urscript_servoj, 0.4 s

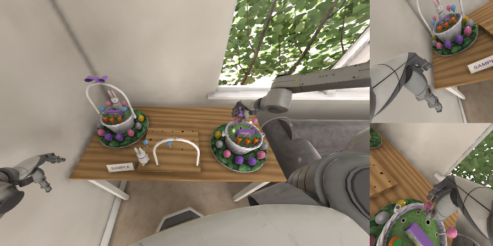R joints 94 101 -122 116 -125 24 -120, 497 -441 217, 4 5 -100, 100 0 4, 29, tips 15 27 135, 26 72 136, 7 72 135, -11 45 66. L joints -11 58 0 134 38 -72 35, 465 441 185, 0 0 -100, -100 0 0, 104, tips 9 10 133, 25 -112 135, 6 -113 135, -11 -113 131. Torso joints 783. Base. Head -17 49. Camera 128 -23 719, 63 -19 -75, -29 -96 0
servoj([1.6339, 1.7627, -2.1222, 2.0279, -2.1864, 0.4119, -2.0971]) # right
rq_move(184) # right
set_thumb([0.015, 0.027, 0.135]) # right
set_index([0.026, 0.072, 0.136]) # right
set_middle([0.007, 0.072, 0.135]) # right
set_ring([-0.011, 0.045, 0.066]) # right
servoj([-0.1995, 1.0125, -0.0015, 2.3445, 0.6609, -1.2568, 0.6151]) # left
rq_move(0) # left
set_thumb([0.009, 0.010, 0.133]) # left
set_index([0.025, -0.112, 0.135]) # left
set_middle([0.006, -0.113, 0.135]) # left
set_ring([-0.011, -0.113, 0.131]) # left
set_torso([0.783])
set_base([0.000, 0.000, 0.0000])
set_head([-0.2984, 0.8512])

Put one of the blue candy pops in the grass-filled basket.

servoj([1.6225, 1.5817, -1.9881, 2.0845, -2.2711, 0.6085, -1.8485]) # right
rq_move(131) # right
set_thumb([0.013, 0.017, 0.134]) # right
set_index([0.025, 0.084, 0.135]) # right
set_middle([0.007, 0.084, 0.135]) # right
set_ring([-0.010, 0.044, 0.071]) # right
servoj([-0.1976, 1.0121, -0.0032, 2.3420, 0.6610, -1.2564, 0.6145]) # left
set_base([0.000, 0.000, 0.0003])
set_head([-0.2957, 0.8514])
